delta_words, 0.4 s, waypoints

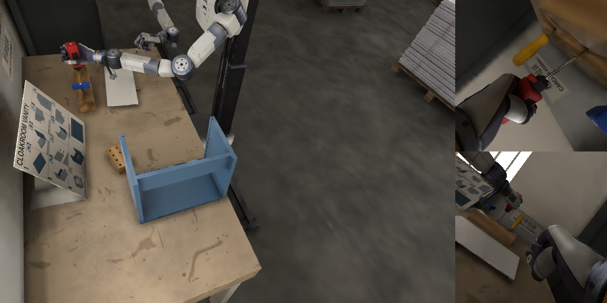R -356 916 1422, -62 70 -34, -62 -71 -34, 0, tips 21 44 80, 17 48 124, 6 43 74, -10 40 66, -22 39 60. L -611 824 1120, -83 5 -56, 55 -6 -83, 0, tips 13 -36 121, 22 -55 123, 5 -47 121, -12 -50 120, -27 -81 109. Base. Camera 1888, 13 76 63, 99 -16 0

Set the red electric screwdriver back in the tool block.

R right 0t500500500i500500500m500500501r500500500l500500500 L down 4 tipaway 0t502475489i499511496m500500500r500501500l500501500 B500500500
